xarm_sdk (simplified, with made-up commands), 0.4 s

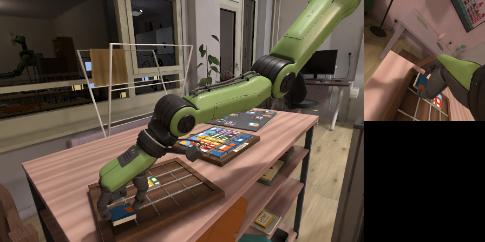R 656 -402 51, 4 -23 -97, 97 -23 9, 25, tips 15 19 124, 15 74 125, 6 45 63, -10 44 55. Base. Camera 800 -62 335, -66 -69 -29, -71 70 -5
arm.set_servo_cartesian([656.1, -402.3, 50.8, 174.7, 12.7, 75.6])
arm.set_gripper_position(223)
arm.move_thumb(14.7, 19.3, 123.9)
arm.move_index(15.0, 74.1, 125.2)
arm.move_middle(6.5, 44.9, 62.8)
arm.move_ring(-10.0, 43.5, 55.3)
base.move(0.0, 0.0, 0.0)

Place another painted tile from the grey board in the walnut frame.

arm.set_servo_cartesian([656.9, -402.5, 37.3, 174.4, 12.3, 75.5])
arm.set_gripper_position(88)
arm.move_thumb(15.1, 30.2, 121.9)
arm.move_index(16.3, 62.5, 123.2)
arm.move_middle(6.5, 45.0, 62.7)
arm.move_ring(-10.0, 43.5, 55.2)
